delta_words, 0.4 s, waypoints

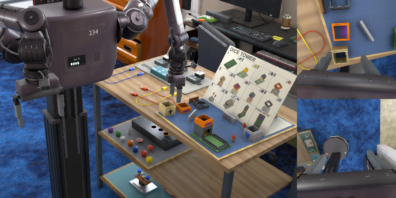R -298 650 1082, 0 100 0, -85 0 -53, 110. L 147 952 1799, 0 100 0, 29 0 -96, 78. Base. Camera 1861, 1 48 88, 100 -2 0

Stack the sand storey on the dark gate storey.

R near 1 L left 33 down 19 away 10 ccw 11 B500500500
